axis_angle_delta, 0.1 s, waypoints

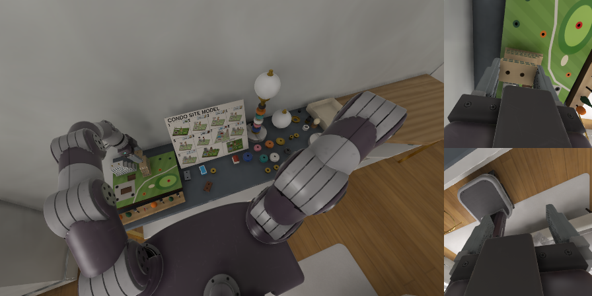R 139 -389 139, 1 -1 -100, -26 -97 1, 94. L 575 222 136, 1 -21 -98, -100 0 -1, 59. Base. Camera 9 -25 874, 52 -19 -83, -34 -94 0

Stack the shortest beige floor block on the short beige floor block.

right position: 0.0 -0.1 0.0; rotation: 0.13 0.99 0.00 0.4
left position: 0.0 0.1 -0.6; rotation: 0.09 -0.02 1.00 0.6; gripper: 4.9
base: 0.0 0.0 0.0
